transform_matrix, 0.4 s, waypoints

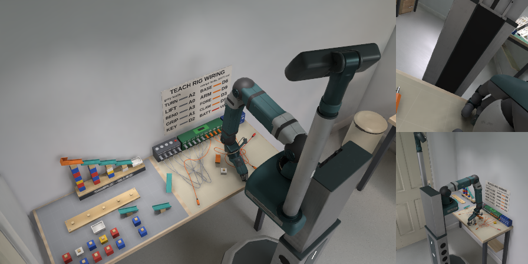R 336 -54 0, -7 -19 -98, -93 36 0, 12, tips 17 28 106, 17 66 108, 6 44 74. Base. Camera -348 838 1449, 53 -45 -71, -63 -77 1
matrix: -0.350 -0.934 -0.069 0.336 -0.915 0.357 -0.189 -0.054 0.201 -0.003 -0.980 0.000; gripper: 0.012; thumb: 0.017 0.028 0.106; index: 0.017 0.066 0.108; middle: 0.006 0.044 0.074
base: 0.000 0.000 0.000

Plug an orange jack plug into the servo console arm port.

matrix: -0.353 -0.932 -0.084 0.388 -0.905 0.363 -0.222 -0.046 0.237 -0.002 -0.972 0.045; gripper: 0.016; thumb: 0.017 0.025 0.106; index: 0.017 0.068 0.108; middle: 0.006 0.044 0.073
